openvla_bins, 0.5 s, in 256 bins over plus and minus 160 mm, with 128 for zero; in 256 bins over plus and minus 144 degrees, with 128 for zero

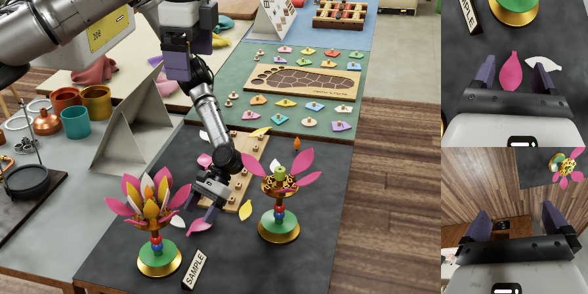R -50 -143 809, 5 83 55, 31 -54 79, 94. L -60 186 1395, -48 87 -8, -73 -35 59, 66. Base. Camera 975, -5 -83 -55

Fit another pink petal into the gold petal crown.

128 128 128 128 128 128 255 129 137 134 128 128 128 178 128 128 128
